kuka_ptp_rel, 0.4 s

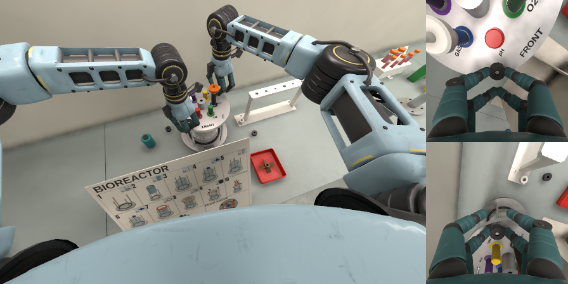R joints 86 19 -86 61 -95 90 14, 589 -119 197, 0 0 -100, -89 -46 0, 30, tips 19 -23 131, 19 23 131, -19 18 131, -19 -18 131. L joints 102 22 -106 101 -81 77 -66, 430 33 198, 0 0 -100, -79 -61 0, 18, tips 19 17 130, 19 -17 130, -19 -4 126, -19 5 126. Torso joints 748. Base. Camera 120 -12 630, 47 -8 -88, -17 -99 0

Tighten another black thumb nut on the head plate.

R: PTP_REL {A1 -0.04, A2 -0.12, A3 0.02, A4 -0.31, A5 0.04, A6 -0.02, A7 0.02}
R: GRIP(33.1)
R: SET_thumb({thumb_x 0.0, thumb_y -1.9, thumb_z 0.0})
R: SET_index({index_x 0.0, index_y 2.1, index_z -0.1})
R: SET_middle({middle_x 0.0, middle_y 27.0, middle_z 10.9})
R: SET_ring({ring_x 0.0, ring_y -26.7, ring_z 11.3})
L: PTP_REL {A1 -0.03, A2 -0.09, A3 -0.01, A4 -0.18, A5 0.04, A6 0.01, A7 -0.09}
L: GRIP(27.0)
L: SET_thumb({thumb_x 0.9, thumb_y 38.4, thumb_z 20.2})
L: SET_index({index_x 0.0, index_y -52.1, index_z 38.2})
L: SET_middle({middle_x 0.0, middle_y -39.4, middle_z 30.5})
L: SET_ring({ring_x 0.0, ring_y 40.1, ring_z 30.5})
